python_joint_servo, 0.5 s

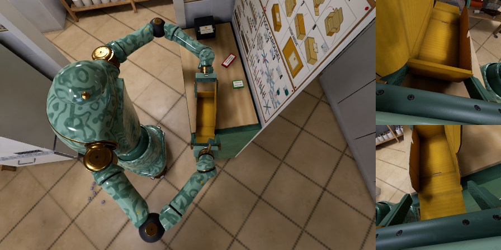R joints 92 60 -90 105 -65 50 -73, 525 -150 40, 12 81 -57, 99 -15 -2, 110. L joints 102 39 -103 80 -52 66 -100, 566 86 37, -13 -80 -59, -99 16 -1, 97. Torso joints 223. Base. Camera 469 -402 911, -2 35 -93, 99 -12 -7
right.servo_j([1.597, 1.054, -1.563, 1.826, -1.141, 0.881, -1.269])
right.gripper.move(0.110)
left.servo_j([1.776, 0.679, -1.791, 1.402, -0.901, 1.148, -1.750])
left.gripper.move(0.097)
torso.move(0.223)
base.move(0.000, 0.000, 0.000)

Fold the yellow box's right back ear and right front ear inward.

right.servo_j([1.577, 1.010, -1.566, 1.818, -1.150, 0.834, -1.233])
left.servo_j([1.776, 0.679, -1.790, 1.402, -0.901, 1.148, -1.751])
left.gripper.move(0.088)
